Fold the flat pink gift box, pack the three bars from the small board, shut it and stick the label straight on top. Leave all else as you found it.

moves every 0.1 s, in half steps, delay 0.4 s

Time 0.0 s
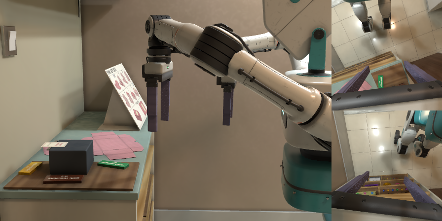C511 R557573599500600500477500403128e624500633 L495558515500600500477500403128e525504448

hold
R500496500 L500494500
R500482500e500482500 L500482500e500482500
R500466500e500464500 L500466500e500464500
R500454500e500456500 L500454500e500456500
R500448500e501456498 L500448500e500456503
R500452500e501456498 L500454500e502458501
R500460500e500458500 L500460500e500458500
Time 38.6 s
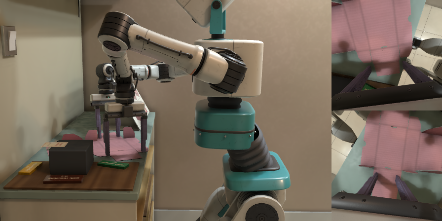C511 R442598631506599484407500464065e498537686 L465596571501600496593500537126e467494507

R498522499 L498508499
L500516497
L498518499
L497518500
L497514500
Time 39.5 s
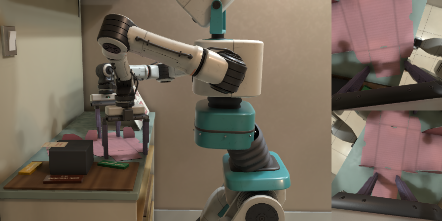C511 R442598631506599484407500464065e498537686 L466599571501600497593500536128e467496507

L487512528506498502500
L487512525514500505500
L488512516519502509500
L489510515521500508500
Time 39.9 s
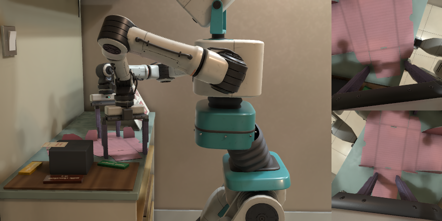C511 R442598631506599485407500464065e498537686 L465599572502600496593500536128e467496509

L492508514521500508500e506494472
L492504514517502507500e505494479
L493502513
L493498513
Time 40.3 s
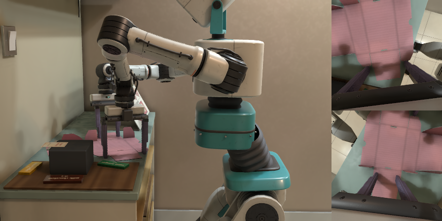C511 R442598631506599485407500464065e498537686 L464599574499600503593500537128e467497507

L493492513502502501500
L493488513498502499500
L494486515497504498500
L493484517497504498500
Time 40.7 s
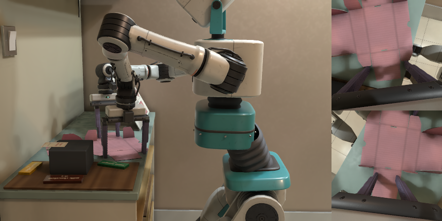C511 R442598631506599485407500464065e498537686 L464599574496599511593500537128e468495502

L492480521498504499500
L490478527
L488482531
L486488539
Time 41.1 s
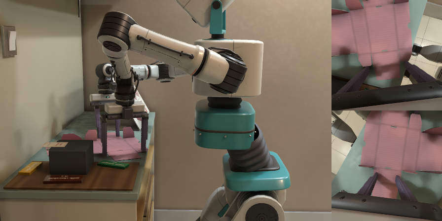C511 R442598631506599485407500464065e498537686 L464596575497600507592500539128e468494504

L484494543
L482500541510504503500
L483508540520502507500
L485518534523502509500
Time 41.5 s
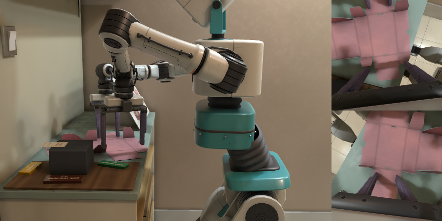C511 R442598631506599485407500464065e498537686 L462592578497600505592501539128e468493507

L486524529523502509500
L489528522520500507500
L491530516516500505500
L496520509510500503500e499506494
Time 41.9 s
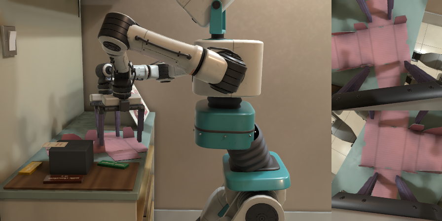C511 R442598631506599485407500464065e498537686 L459592588494599515593500537128e467495510

hold
hold
hold
L499512502
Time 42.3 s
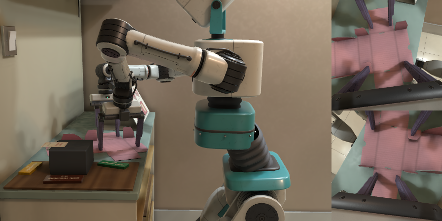C511 R442598631506599485407500464065e498537686 L457598592489595528593500536128e466498507

L499518502
L500520500
hold
hold
hold
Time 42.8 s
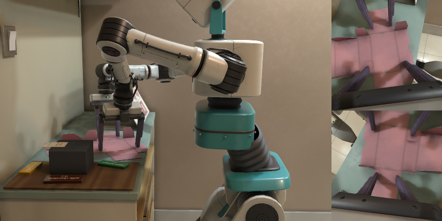C511 R442598631506599485407500464065e498537686 L457598593488595529593501537128e466498507

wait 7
L500516500
L498506499
L501490496
L506474482494500495500
L510464470487500493500
L515472459481500491500
L516482455477500491500
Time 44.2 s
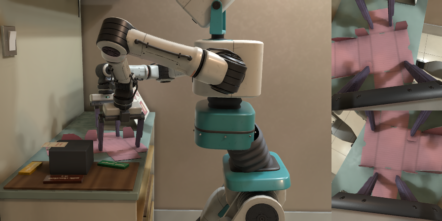C511 R442598631506599485407500464065e498537686 L457598592488595528593501537128e466498507

L510470465479500492500
L500454480487500493460
L474458488494500495460
L450476491497500498460
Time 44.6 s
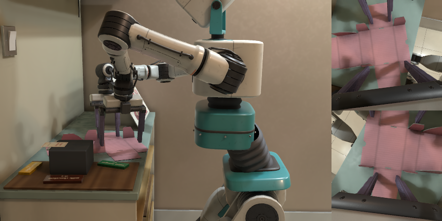C511 R442598631506599485407500464065e498537686 L460591586492598520593500537128e468494505

L439492495
L436500496500500500460e495510504
L433504493496500499460
L433506493493500500460
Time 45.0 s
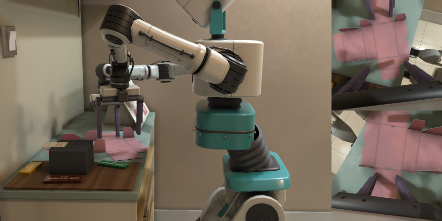C511 R442598631506599485407500464065e498537686 L459583581496599510593500537128e470490504

L436510493491500499460
L439510493492500497460
L462508495496500499460
L486504499497500500460
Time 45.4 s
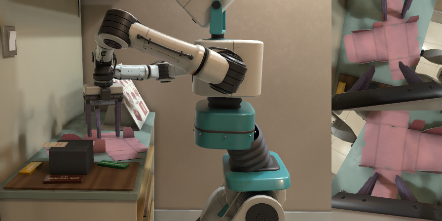C511 R442598631506599485407500464065e498537686 L444582579497600508593500537088e468493505

L497502500500500500460
L499502502500500500480
hold
hold
